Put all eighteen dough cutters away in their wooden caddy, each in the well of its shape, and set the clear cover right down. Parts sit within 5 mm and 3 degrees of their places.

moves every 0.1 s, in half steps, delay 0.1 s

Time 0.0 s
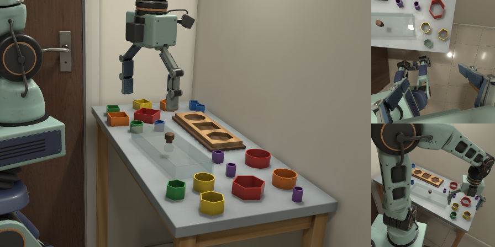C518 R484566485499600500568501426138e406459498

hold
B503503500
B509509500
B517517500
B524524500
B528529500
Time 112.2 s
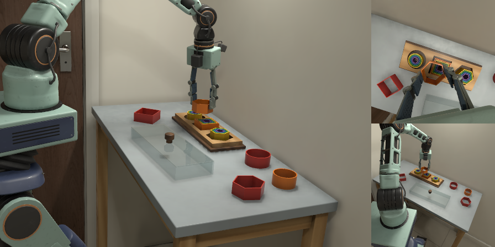C518 R521601621506599509582501443061e443490592

R545496408498506500500e528492474
R539498417e528496478
R536500429500504500500e525500480
R526512447500504500500
R515522468
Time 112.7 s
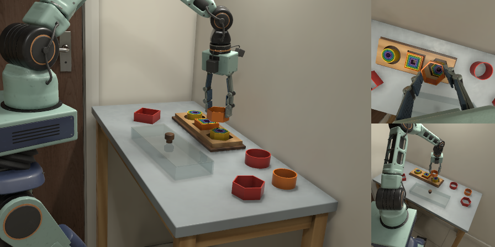C518 R532601599506599509580501440061e451488584

R506522485
R503516494
R500510498
hold
R500502500
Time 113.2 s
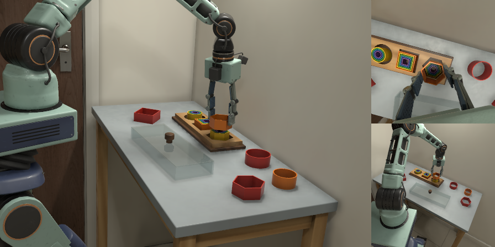C518 R534605595506599508579500439061e455490583

hold
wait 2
R500504502
R500510502
R500520500
R498528500
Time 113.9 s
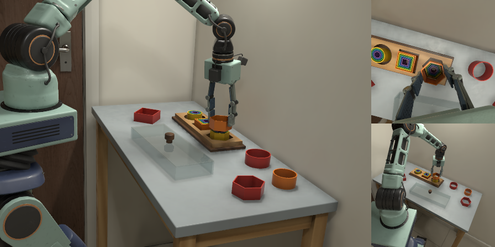C518 R534606596506599508579500439061e455491584

R498532500
R500532500
R500528500
R500520500
R500510500
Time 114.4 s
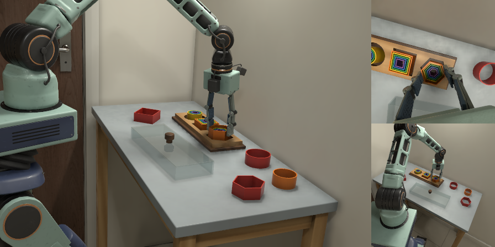C518 R533615596506600508579500439061e458494585

R500506500500500500511
hold
hold
hold
hold
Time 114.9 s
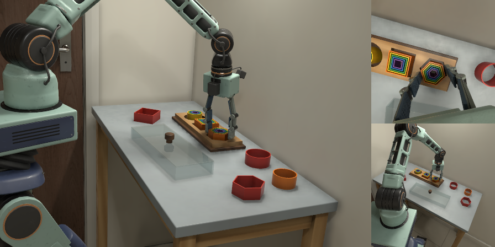C518 R533616596506600508579500439073e458495585

hold
R500482500
R503464496
R511454481500504500500
R522458461500510500500
R534472437500514500500e516496478
